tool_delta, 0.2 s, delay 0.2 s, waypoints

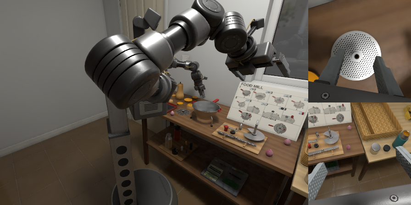R 339 128 486, 74 60 31, 56 -29 -77, 110. L 429 527 1329, 37 92 9, 22 0 -98, 46. Base. Camera 623, -1 41 91, 100 2 0

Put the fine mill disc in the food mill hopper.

R500500500 L470498500495499512500 B500500500
